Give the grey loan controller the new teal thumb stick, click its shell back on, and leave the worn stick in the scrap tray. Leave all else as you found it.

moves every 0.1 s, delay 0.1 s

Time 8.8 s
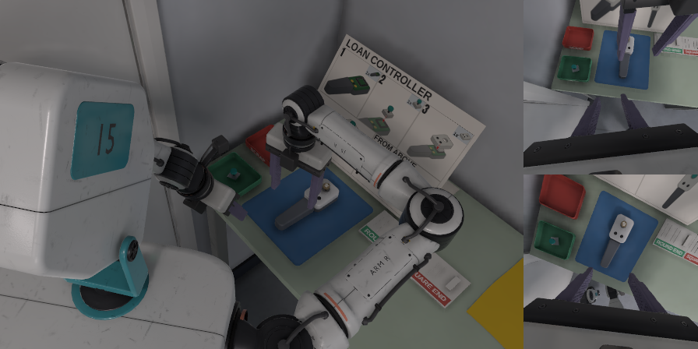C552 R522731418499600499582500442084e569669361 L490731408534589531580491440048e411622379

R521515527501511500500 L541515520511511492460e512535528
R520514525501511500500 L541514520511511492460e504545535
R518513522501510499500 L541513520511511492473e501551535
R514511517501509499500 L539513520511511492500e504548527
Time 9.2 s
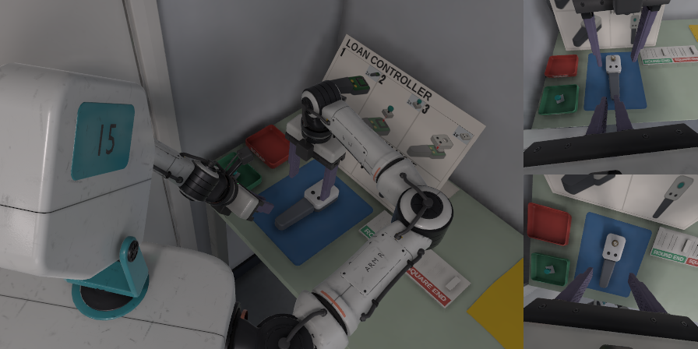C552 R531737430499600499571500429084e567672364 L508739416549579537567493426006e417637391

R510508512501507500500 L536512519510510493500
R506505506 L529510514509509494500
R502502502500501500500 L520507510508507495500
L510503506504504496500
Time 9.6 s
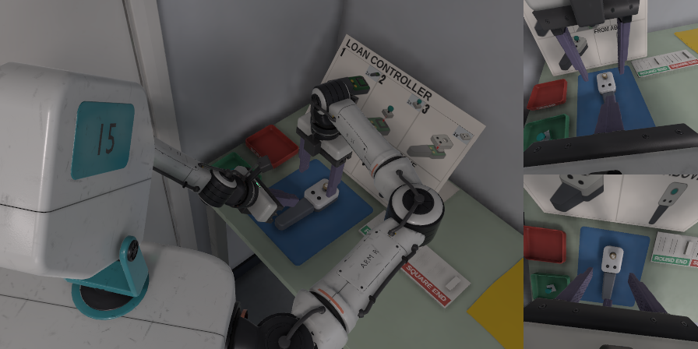C552 R536741436500600500563500422084e565674366 L524744424562568539554498416000e420655399

hold
hold
L500500500
hold
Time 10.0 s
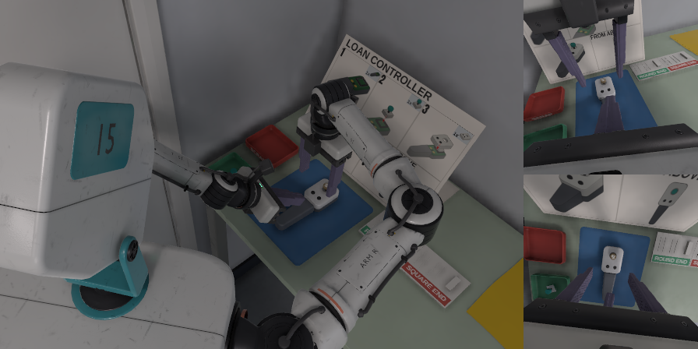C552 R536741436500600500563500422084e565674367 L526745425566564539551499414000e420659401

hold
hold
R502510501500500500492 L504505507501500500500
R504520503 L508511513e504518503
R505523503 L508517511e501528506
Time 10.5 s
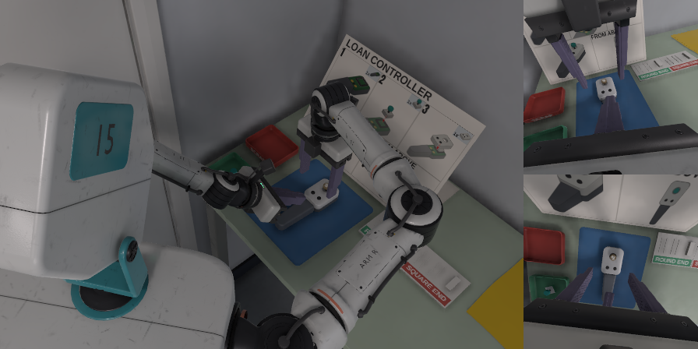C552 R537744436500600500563500422084e565675367 L527746427566564540551500414000e420660401

R504520503 L504518507e499528506
R504517503 L501515504e499521504
R504514503 L500511501e500513502
R503508502 L500509500e500509501
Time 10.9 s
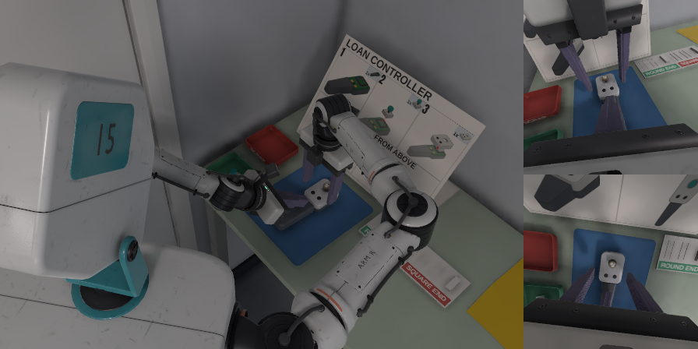C552 R539753438500600500563500422076e564679367 L529754430566564539551500414000e421671403

L500507500e502506500
Le501504500
hold
hold
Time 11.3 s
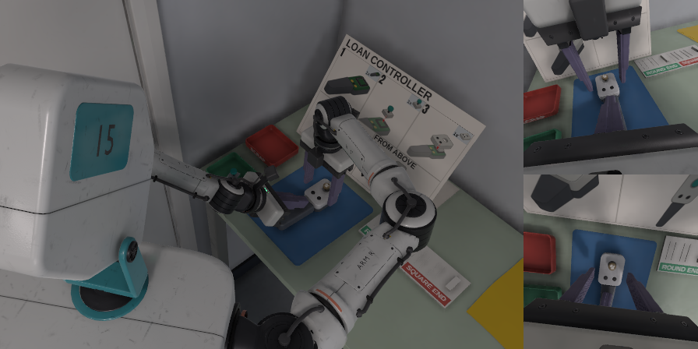C552 R539754438500600500563500422076e564680367 L529754430566563540551500414000e420673403

hold
R503506502 L499508499
R505512504 L499510499
R504513503 L499513499499500502500
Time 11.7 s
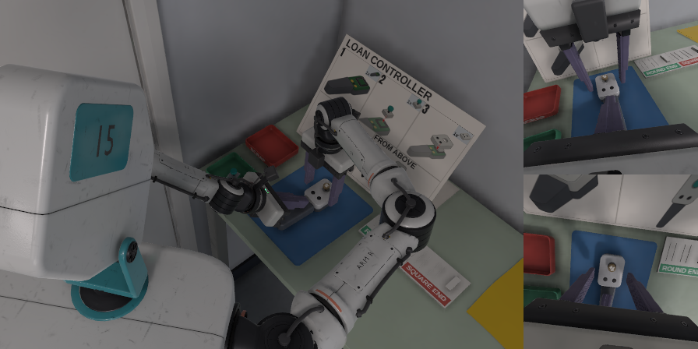C552 R540755438500600500563500422076e564680368 L530754430567563540551500414000e420674403

R502509502 L498514499
L498515497
R500502501
R500501501500499500460
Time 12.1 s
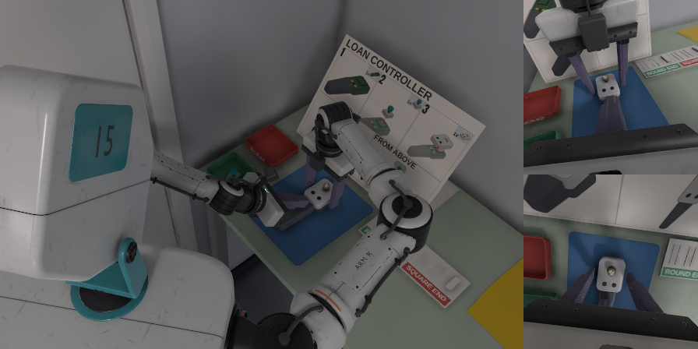C552 R540758439500600500563500422076e563682368 L530755430567562541551501414000e420675403

R501501501500499500460
R501501501500500500460
hold
hold
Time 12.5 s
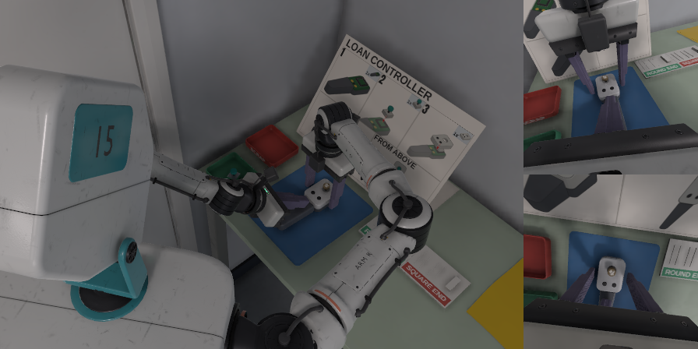C552 R540758439500600500563500423072e563682368 L530755430567562541551501414000e420675403

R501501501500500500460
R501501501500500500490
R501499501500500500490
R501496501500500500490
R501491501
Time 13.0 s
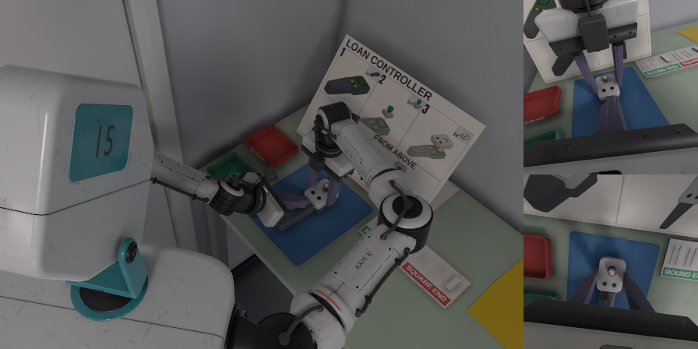C552 R540758439500600500563500423057e564682368 L530755430567562541551501414000e420675403

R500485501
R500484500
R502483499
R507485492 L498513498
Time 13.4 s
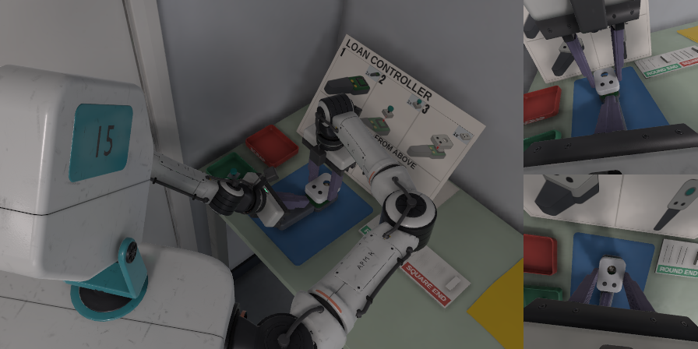C552 R541751439500600501563500423058e564680367 L530755430567562541551501414000e420675403

R514488483 L498510498
R521494473 L498508497
R525501468e524495470 L498506497
R522513475e518502476
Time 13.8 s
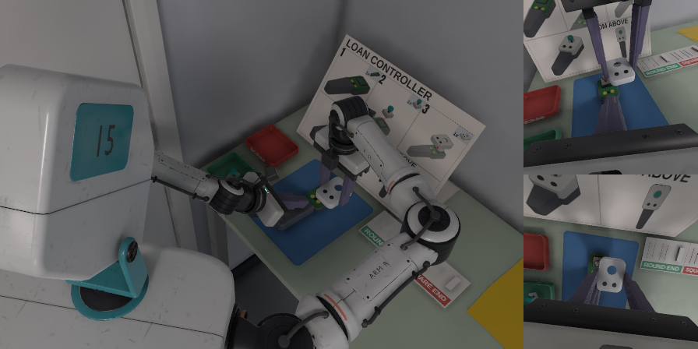C552 R548747429500600501563501423057e571677360 L530755430567563540551501414000e420674403

R515524486e510508485
R508528494
R503524498
R501514500
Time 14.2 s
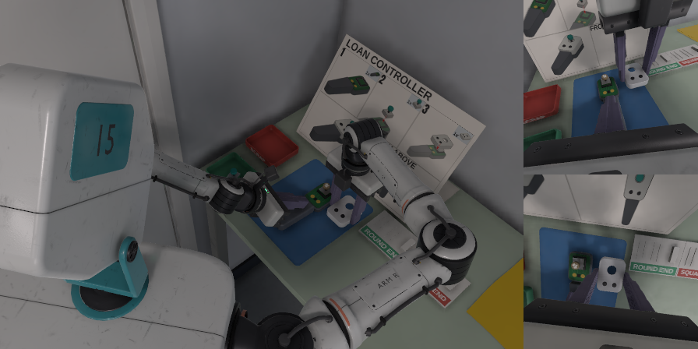C552 R553756424500600500563500423057e576679353 L529755430566563540551501414000e420673403

hold
hold
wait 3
R500501501
R500501502
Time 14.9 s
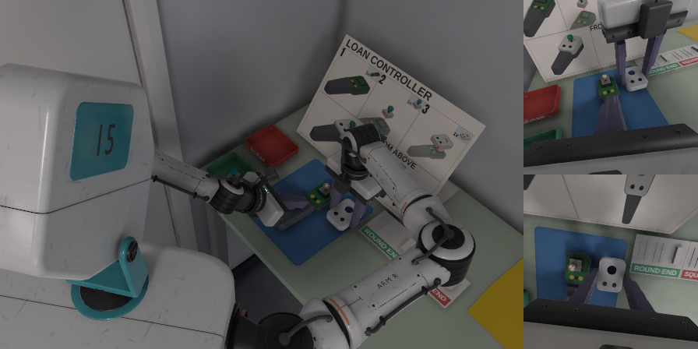C552 R553758424500600500563500423057e576681353 L529755430566563540551501414000e420673403

hold
hold
hold
R501506500
R500510499
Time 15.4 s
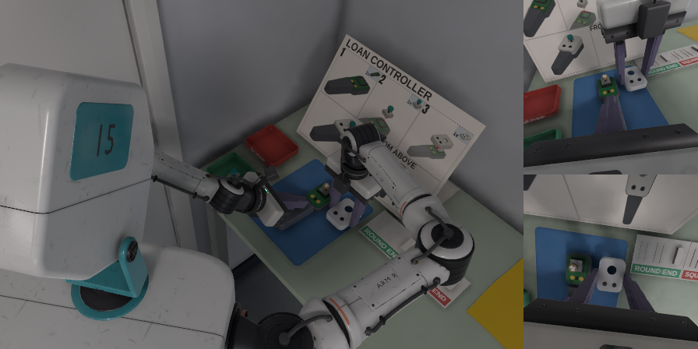C552 R553759424500600500563500423057e576681353 L529755430566563540551501414000e420673403

R500509500
R500506500500500500511
R500504500
hold
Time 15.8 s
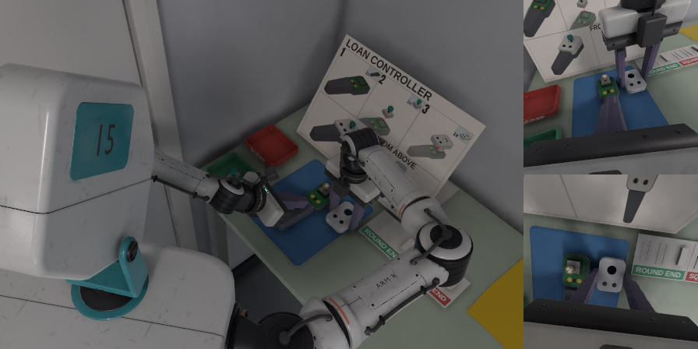C552 R553762424500600500563500423057e576682353 L529755430566563540551501414000e420673403

hold
hold
hold
R500499501
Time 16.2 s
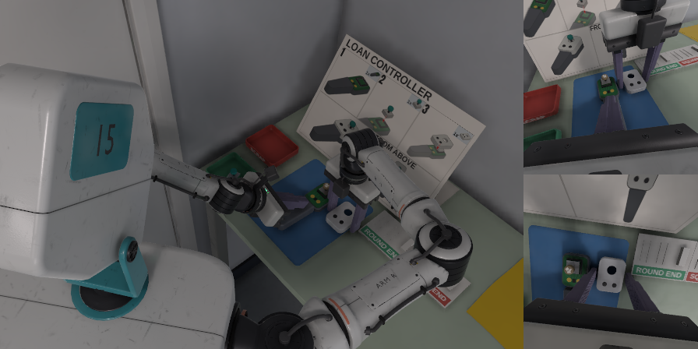C552 R553762424500600500563500423068e576682353 L529755430566563540551501414000e420673403

R500492501
R500483500
R500478500
R499477503
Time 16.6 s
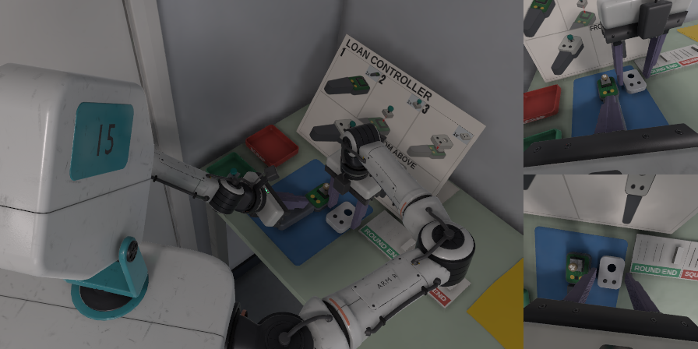C552 R553757424500600501563500423068e576681353 L529755430566563540551501414000e420673403

R493479510
R487483518
R483493525
R481501529500500500478
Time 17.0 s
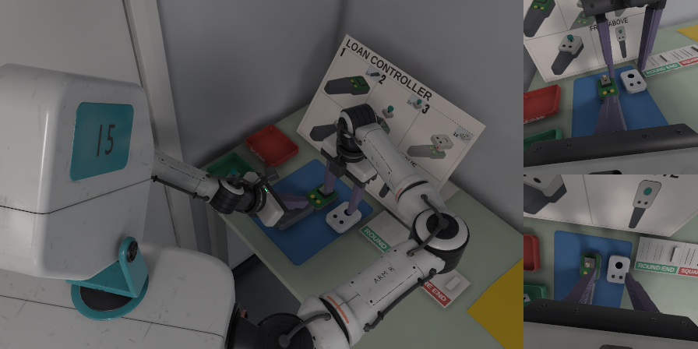C552 R549749429500600500563500423068e574677356 L529755430566563540551501414000e420673403

R483505528
R487506523
R494508514
R501510506
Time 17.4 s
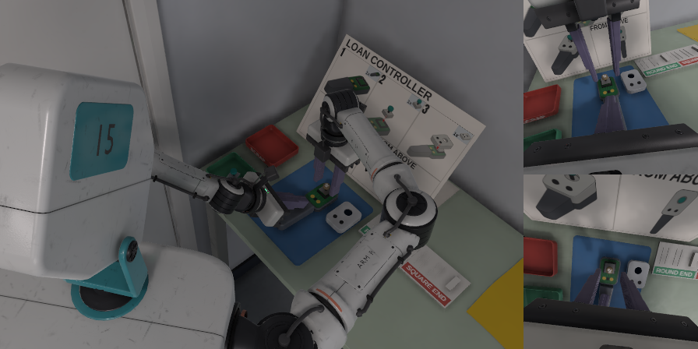C552 R542750440500600500563500423046e564678368 L529755430566563540551501414000e420673403

R503508502
hold
hold
hold
R502506501500501500494
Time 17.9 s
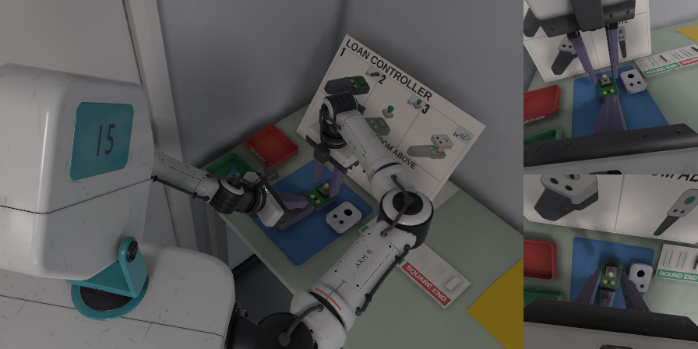C552 R543753441500600500563500423046e563680369 L529755430566563540551501414000e420673403

R503511502
R502512502499500500500
R501508501
R500504500
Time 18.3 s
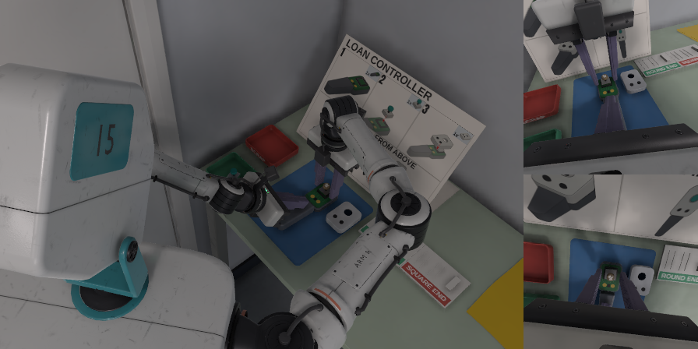C552 R544756441500600500563500422040e562681369 L529755430566563540551501414000e420673403

hold
hold
R500501500500500500460
hold
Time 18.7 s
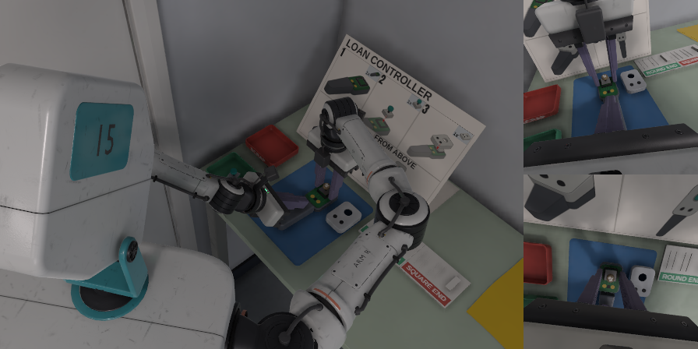C552 R544757441500600500563500422040e562682369 L529755430566563540551501414000e420673403

hold
hold
R501500500
R501495500
R500490502
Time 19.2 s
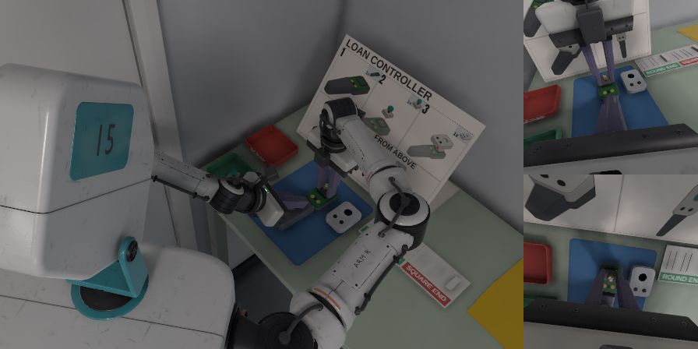C552 R543757441500600500563500422025e562682369 L529755430566563540551501414000e420673403

R493488508502500499500 L499506499
R485489516505500499500
R477492525507500499500
R472495531508500500500
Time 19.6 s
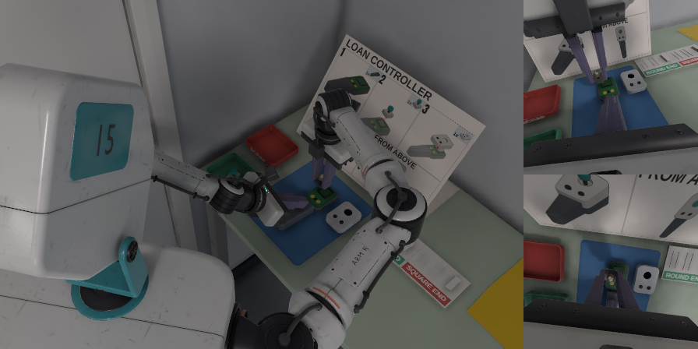C552 R539752446501600505563503422025e561680370 L529755430566563540551501414000e420673403

R469497534508500499500
R468499534508500499500
R469500534508500499500
R469501534509500499500
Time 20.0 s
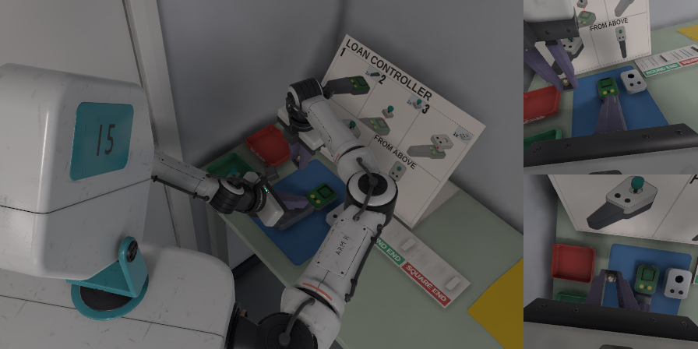C552 R525751461502599516563511423025e550680378 L529755430566563540551501414000e420673403

R469502533509500499500
R471505532508500499500
R477509526507500499500
R484511517506500500500
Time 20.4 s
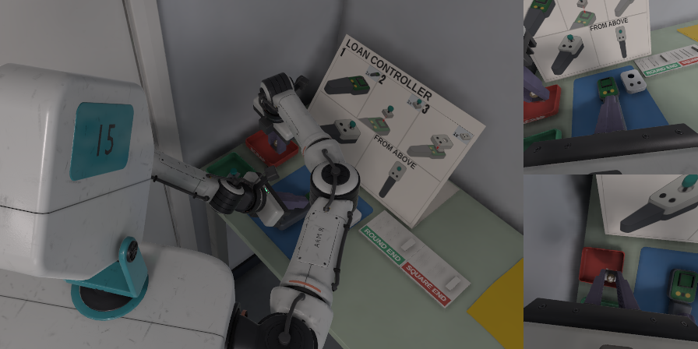C552 R511752475504596527563519425025e535682385 L529755430566563540551501414000e420673403

R493507509
hold
hold
hold
R500509502
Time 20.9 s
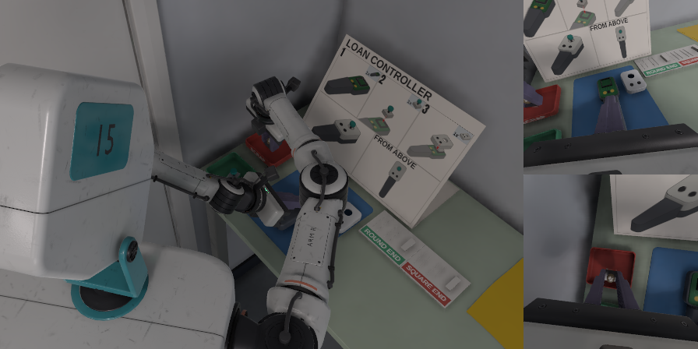C552 R508754478503595532563522426025e531684386 L529755430566563540551501414000e420673403

R499516503
R499515502
R501509501500500500515
R501505501
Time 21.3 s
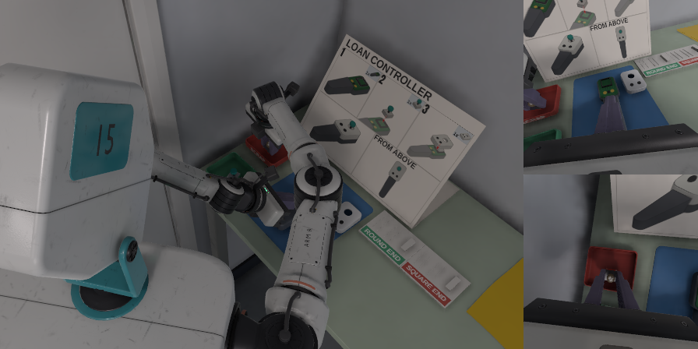C552 R508759479503595531563522426025e528686386 L529755430566563540551501414000e420673403

R500502501
hold
R500501500
hold
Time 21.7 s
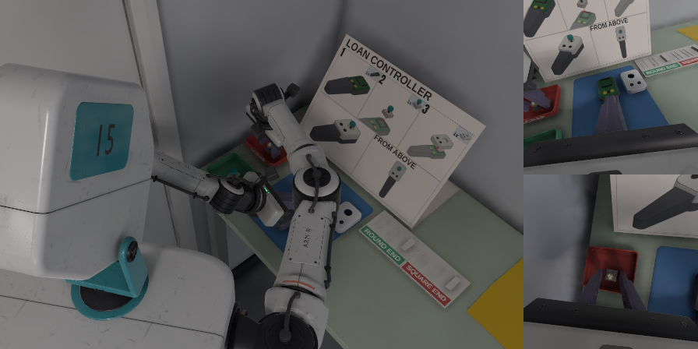C552 R508760479503595531563522426040e528687386 L529755430566563540551501414000e420673403

R501499500500500500504
R501492500
R499484500499499500500
R494483495497496500500
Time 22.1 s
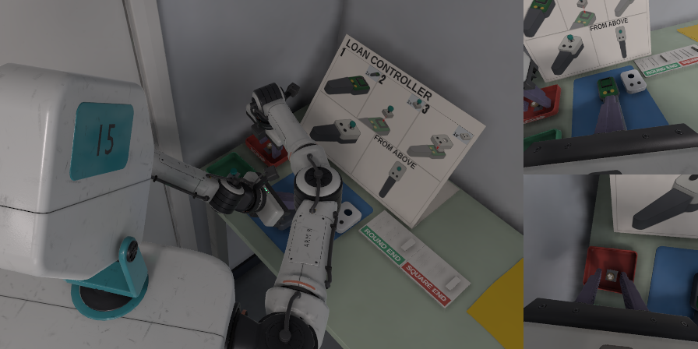C552 R508759479503595531563522426044e529686386 L529755430566563540551501414000e420673403

R488487488494493499500
R482492482492490499500
R476495477491489499500
R474498474490489499500
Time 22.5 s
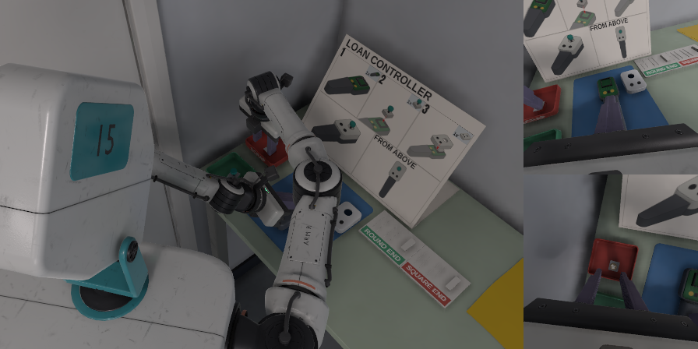C552 R503752474501597524571516431044e527682387 L529755430566563540551501414000e420673403

R474500474490488499500
R474501475490488499500
R475501475490489500500
R478501478491491500500
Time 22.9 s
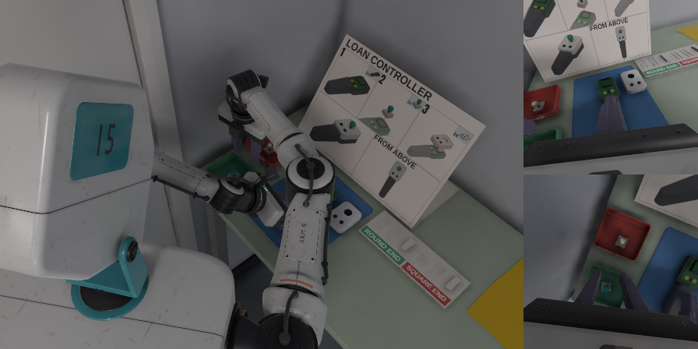C552 R492752462500600510582505444044e524681388 L529755430566563540551501414000e420673403

R482502482493493500500
R490506491
R498508499499499500500
R501506502
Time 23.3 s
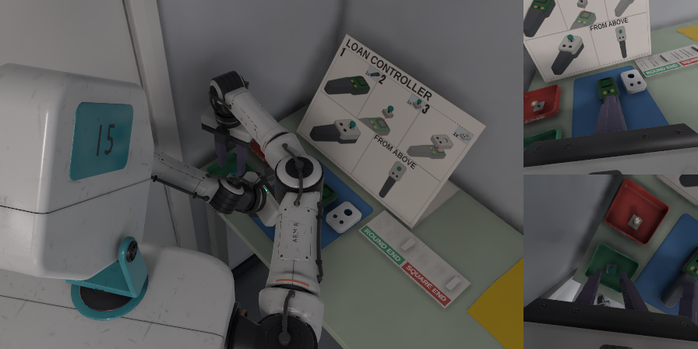C552 R484753455500600500588500452044e519682388 L529754430566563540551501414000e420673403

hold
hold
hold
R502512502500500500496
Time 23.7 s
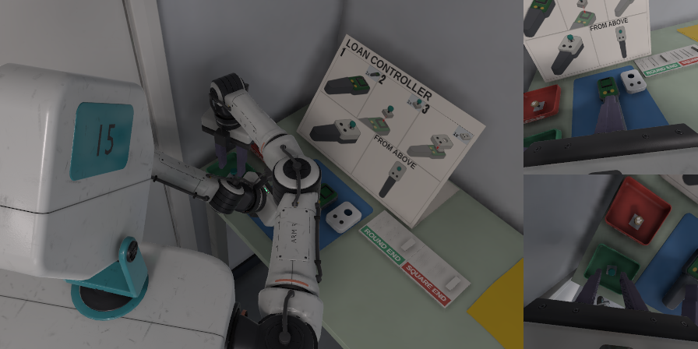C552 R484754455500600500588500452044e519682388 L529755430566563540551501414000e420673403

R504521503
R503518502
R501510501
R500505500
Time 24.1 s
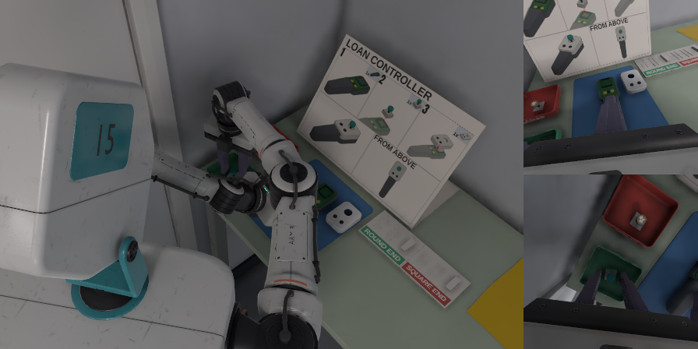C552 R485761456500600500588500452044e517686388 L529755430566563540551501414000e420673403

hold
hold
hold
R500500501500500500460
